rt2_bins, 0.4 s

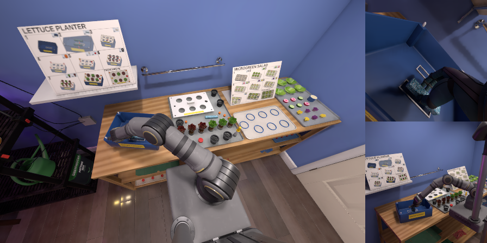R 468 368 797, -4 1 -100, 95 -30 -4, 15, tips 13 26 104, 20 53 105, 5 54 105. Base. Head -13 55. Camera 10 144 1521, 56 -13 -82, -23 -97 0

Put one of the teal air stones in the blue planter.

0 128 128 127 128 128 128 253 128 128 128 128 128 128 128 128 128 128 128 128 128 128
